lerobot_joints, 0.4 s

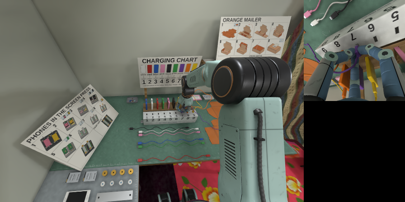R joints 6 29 93 -5 47 -31, 519 -78 107, 3 -8 -100, 88 48 -2, 2, tips 0 -4 146, 14 8 144, -5 4 145. Torso joints 245. Base. Camera 54 201 695, 70 -8 -71, -12 -99 0
{"j1.pos": 6.2, "j2.pos": 29.4, "j3.pos": 92.7, "j4.pos": -4.9, "j5.pos": 46.8, "j6.pos": -31.5, "grip.pos": 1, "thumb_x.pos": 0.0, "thumb_y.pos": -4.1, "thumb_z.pos": 145.6, "index_x.pos": 14.2, "index_y.pos": 8.1, "index_z.pos": 144.0, "middle_x.pos": -4.6, "middle_y.pos": 4.3, "middle_z.pos": 145.5, "t1.pos": 244.5, "forward.pos": 0.0, "left.pos": 0.0, "turn_left.pos": 0.0}

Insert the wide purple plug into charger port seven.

{"j1.pos": 6.1, "j2.pos": 30.0, "j3.pos": 92.5, "j4.pos": -5.1, "j5.pos": 46.9, "j6.pos": -24.6, "grip.pos": 18, "thumb_x.pos": 0.0, "thumb_y.pos": 20.5, "thumb_z.pos": 127.9, "index_x.pos": -12.7, "index_y.pos": -7.8, "index_z.pos": 124.3, "middle_x.pos": 25.2, "middle_y.pos": -13.9, "middle_z.pos": 117.6, "t1.pos": 244.3, "forward.pos": 0.0, "left.pos": 0.0, "turn_left.pos": 0.0}
